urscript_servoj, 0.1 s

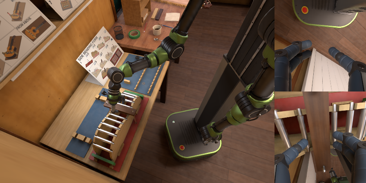R joints -18 20 75 25 -67 136, 597 -9 1010, -2 -4 -100, -53 -85 4, 50, tips 0 -34 146, 12 33 146, -12 33 147. L joints -3 -17 40 2 -63 1, 35 220 661, 0 0 -100, -100 0 0, 34, tips 0 26 146, 12 -25 147, -12 -25 147. Torso joints 841. Base. Camera 483 480 1846, -1 -56 -83, -98 17 -10
servoj([-0.3185, 0.3502, 1.3119, 0.4383, -1.1658, 2.3756]) # right
rq_move(155) # right
set_thumb([0.000, -0.034, 0.146]) # right
set_index([0.012, 0.033, 0.146]) # right
set_middle([-0.012, 0.033, 0.147]) # right
servoj([-0.0478, -0.2988, 0.7003, 0.0326, -1.1007, 0.0236]) # left
rq_move(187) # left
set_thumb([0.000, 0.026, 0.146]) # left
set_index([0.012, -0.025, 0.147]) # left
set_middle([-0.012, -0.025, 0.147]) # left
set_torso([0.841])
set_base([0.000, 0.000, 0.0000])

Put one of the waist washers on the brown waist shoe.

servoj([-0.3178, 0.3538, 1.3918, 0.4251, -1.2432, 2.4135]) # right
rq_move(154) # right
rq_move(186) # left
set_base([0.000, 0.000, 0.0006])
